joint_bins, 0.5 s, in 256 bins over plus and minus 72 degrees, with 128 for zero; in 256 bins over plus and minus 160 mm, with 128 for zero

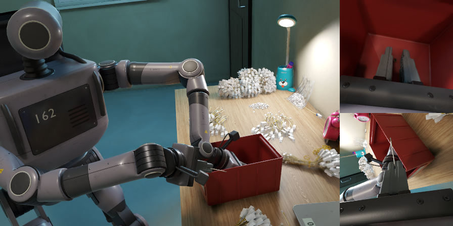R joints 72 -9 -52 46 -92 64 30, 551 170 175, 2 83 -56, 17 -56 -81, 1. L joints 91 38 -125 89 41 -81 -54, 557 387 23, 44 66 -60, 83 -56 0, 18. Torso joints 234. Camera 1009 -353 685, -66 61 -44, 71 70 -10

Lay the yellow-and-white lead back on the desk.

128 128 128 128 128 128 128 0 137 132 131 135 133 122 121 49 128
